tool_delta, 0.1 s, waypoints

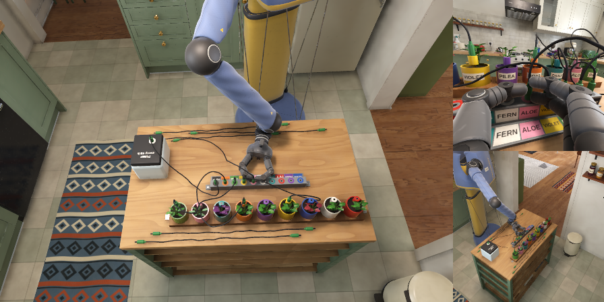R 63 1126 511, -23 1 -97, -97 -1 23, 3, tips 0 -13 159, 15 10 161, -15 14 161. Base. Camera 2071, -4 87 50, 100 4 0

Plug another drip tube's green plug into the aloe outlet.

R488500498500500500497t500523483i500481488m500480488 B500500500
